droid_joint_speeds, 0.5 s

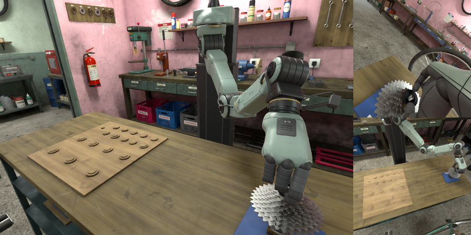R joints -28 51 75 -18 -92 23, 774 310 143, 2 0 -100, 100 -3 2, 18, tips 22 31 129, 23 81 131, 8 54 76, -13 52 67. Torso joints 525. Base. Camera 1150 226 450, -86 -36 -37, -37 93 -5

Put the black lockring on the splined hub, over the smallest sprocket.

[-0.18, 0.32, -0.68, -0.63, -0.31, 1.31, 0.97, 0.000, 0.000, 0.000, 0.000, 0.000, 0.000, 0.000, 0.000, 0.000, 0.000, 0.000, 0.000, 0.000, 0.000, 0.000, 0.000]
